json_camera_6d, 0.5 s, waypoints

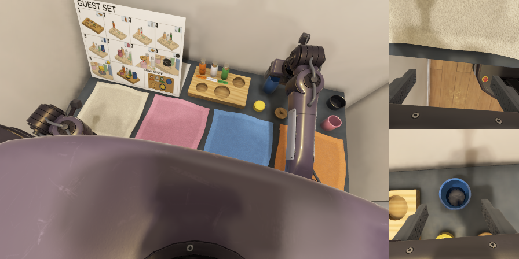R 321 -200 687, 10 -5 99, 97 22 -9, 78. L -387 51 664, 0 37 93, 97 23 -9, 110. Base. Head 14 68. Camera 1477, 0 -38 -93
{"right": {"position": [0.321, -0.200, 0.687], "rotation": [0.211, -0.975, -0.068, 0.972, 0.217, -0.091], "gripper": 0.078}, "left": {"position": [-0.387, 0.051, 0.664], "rotation": [0.243, -0.901, 0.361, 0.970, 0.226, -0.088], "gripper": 0.110}, "base": [0.000, 0.000, 0.000], "head": [0.246, 1.184]}

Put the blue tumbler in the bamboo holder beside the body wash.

{"right": {"position": [0.330, -0.203, 0.749], "rotation": [0.211, -0.975, -0.070, 0.972, 0.217, -0.093], "gripper": 0.078}, "left": {"position": [-0.388, 0.052, 0.664], "rotation": [0.243, -0.901, 0.361, 0.970, 0.226, -0.089], "gripper": 0.110}, "base": [0.000, 0.000, 0.000], "head": [0.246, 1.184]}
